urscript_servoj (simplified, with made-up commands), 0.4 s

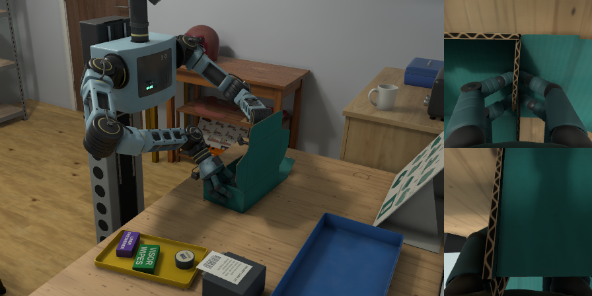R joints 62 47 -94 117 14 -73 1, 513 -151 47, 72 -5 -70, 7 100 0, 23, tips 18 -16 133, 19 23 133, -19 12 130, -19 -16 131. L joints 53 17 -62 77 52 -94 -44, 509 75 15, 1 0 -100, 6 100 0, 0, tips 19 3 129, 19 -11 125, -19 -6 123, -19 8 123. Torso joints 639. Base. Camera 1129 -1274 798, -45 79 -42, 86 51 3
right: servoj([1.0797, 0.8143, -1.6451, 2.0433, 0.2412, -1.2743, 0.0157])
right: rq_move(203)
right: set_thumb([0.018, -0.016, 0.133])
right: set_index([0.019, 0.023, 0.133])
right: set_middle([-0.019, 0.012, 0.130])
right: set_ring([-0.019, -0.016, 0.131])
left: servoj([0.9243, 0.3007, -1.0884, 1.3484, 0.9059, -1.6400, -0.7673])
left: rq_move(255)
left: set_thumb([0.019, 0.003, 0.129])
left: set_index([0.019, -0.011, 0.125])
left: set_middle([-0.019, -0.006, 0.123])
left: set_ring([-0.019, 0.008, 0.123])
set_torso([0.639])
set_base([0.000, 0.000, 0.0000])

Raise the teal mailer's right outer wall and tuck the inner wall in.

right: servoj([1.0615, 0.8152, -1.6511, 2.0127, 0.2199, -1.2424, 0.0275])
right: rq_move(249)
right: set_thumb([0.018, -0.003, 0.129])
right: set_index([0.019, 0.011, 0.130])
right: set_middle([-0.019, -0.003, 0.124])
right: set_ring([-0.019, -0.010, 0.129])
left: servoj([0.9285, 0.2949, -1.0862, 1.3337, 0.9143, -1.6478, -0.7732])
left: set_thumb([0.018, 0.002, 0.129])
left: set_index([0.019, -0.001, 0.121])
left: set_middle([-0.019, 0.003, 0.119])
left: set_ring([-0.019, -0.003, 0.119])
set_torso([0.638])
set_base([0.000, 0.000, 0.0001])
